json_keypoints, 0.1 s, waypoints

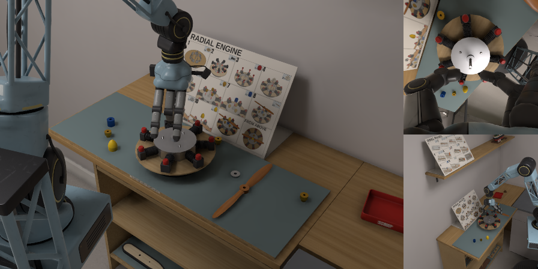R 553 -133 1079, 0 -1 -100, -99 -16 0, 38, tips 0 -31 158, 30 124 157, 0 30 161, -30 124 157. Base. Camera -526 -553 1844, 77 24 -59, 31 -95 1
{"arm": {"points": [553.1, -132.1, 1198.7, 581.2, -128.1, 1078.6, 524.1, -137.3, 1078.9], "thumb": [0.0, -31.4, 158.3], "index": [30.3, 124.2, 156.9], "middle": [0.0, 29.8, 160.7], "ring": [-30.3, 124.5, 157.0]}, "base": [0.0, 0.0, 0.000]}

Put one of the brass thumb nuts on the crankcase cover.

{"arm": {"points": [553.1, -132.6, 1198.5, 609.4, -123.4, 1078.3, 496.0, -141.9, 1078.7], "thumb": [0.0, -68.3, 177.3], "index": [30.3, 124.1, 157.1], "middle": [0.0, 66.8, 178.7], "ring": [-30.3, 124.5, 156.9]}, "base": [0.6, 0.0, 0.000]}
